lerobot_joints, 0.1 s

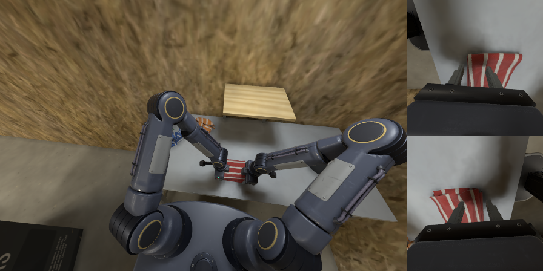R joints 21 46 19 128 -88 26 -12, 357 -177 44, 8 12 -99, -100 4 -7, 52. L joints -20 61 15 112 -70 28 3, 361 -44 44, 7 -12 -99, 100 -4 7, 51. Torso joints 583. Base. Head 8 52. Camera 48 9 790, 61 9 -79, 14 -99 0
{"right_j1.pos": 21.4, "right_j2.pos": 45.6, "right_j3.pos": 18.6, "right_j4.pos": 127.9, "right_j5.pos": -87.6, "right_j6.pos": 25.5, "right_j7.pos": -12.0, "right_grip.pos": 47, "left_j1.pos": -19.9, "left_j2.pos": 61.3, "left_j3.pos": 15.0, "left_j4.pos": 112.0, "left_j5.pos": -70.4, "left_j6.pos": 28.4, "left_j7.pos": 3.1, "left_grip.pos": 46, "t1.pos": 583.3, "forward.pos": 0.0, "left.pos": 0.0, "turn_left.pos": 0.0, "pan.pos": 8.1, "tilt.pos": 52.0}

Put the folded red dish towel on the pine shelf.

{"right_j1.pos": 21.2, "right_j2.pos": 46.7, "right_j3.pos": 18.0, "right_j4.pos": 127.4, "right_j5.pos": -89.7, "right_j6.pos": 25.2, "right_j7.pos": -10.4, "right_grip.pos": 47, "left_j1.pos": -20.5, "left_j2.pos": 62.0, "left_j3.pos": 14.0, "left_j4.pos": 111.9, "left_j5.pos": -71.4, "left_j6.pos": 27.4, "left_j7.pos": 4.3, "left_grip.pos": 46, "t1.pos": 583.5, "forward.pos": 0.0, "left.pos": -0.1, "turn_left.pos": 0.0, "pan.pos": 7.9, "tilt.pos": 51.9}
